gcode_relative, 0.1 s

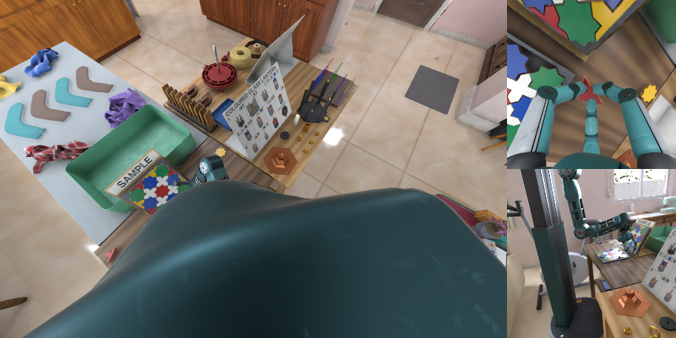R 410 87 72, 37 9 -93, 58 -80 15, 14, tips 0 -18 151, 10 6 152, -15 9 151. Base. Camera 85 -24 820, 37 -16 -91, -40 -92 0

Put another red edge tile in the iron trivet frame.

G91 G1 X-7.8 Y0.8 Z-1.5 A1.5 B2.6 C-7.0 S0.0
M100 (middle) 0.0 0.0 1.0
